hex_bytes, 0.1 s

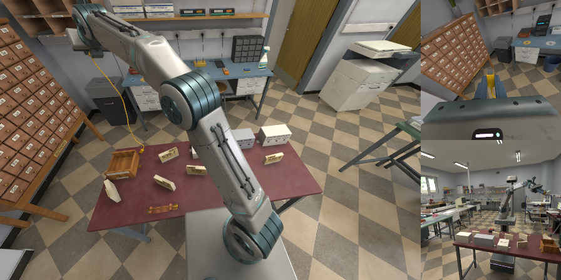R -449 173 596, -68 45 58, 71 21 67, 16. Base. Head -8 49. Camera 804, 0 75 66, 100 0 0

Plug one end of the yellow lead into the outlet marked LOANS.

8CC7D179680C88B80DFF8800800800800800
